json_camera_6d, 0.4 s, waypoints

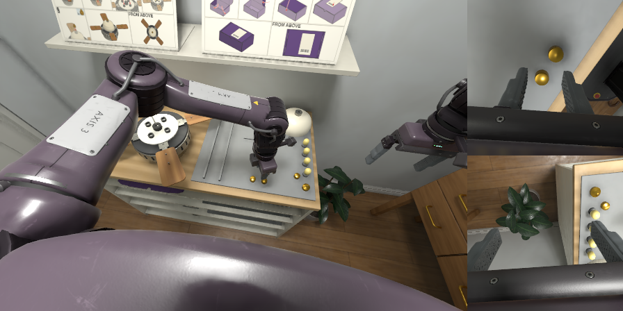R 419 18 467, 0 54 84, -98 -15 10, 110. L 104 57 672, 5 53 85, 23 82 -53, 42. Base. Head 10 57. Camera 1496, 0 -54 -84
{"right": {"position": [0.419, 0.018, 0.467], "rotation": [-0.178, 0.826, -0.534, -0.984, -0.148, 0.100], "gripper": 0.110}, "left": {"position": [0.104, 0.057, 0.672], "rotation": [0.973, -0.217, 0.083, 0.228, 0.818, -0.528], "gripper": 0.042}, "base": [0.000, 0.000, 0.000], "head": [0.180, 0.994]}

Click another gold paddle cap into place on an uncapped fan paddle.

{"right": {"position": [0.418, 0.018, 0.467], "rotation": [-0.178, 0.826, -0.534, -0.984, -0.148, 0.099], "gripper": 0.110}, "left": {"position": [0.123, 0.071, 0.672], "rotation": [0.984, -0.149, 0.094, 0.176, 0.827, -0.534], "gripper": 0.042}, "base": [0.000, 0.000, 0.000], "head": [0.180, 0.994]}
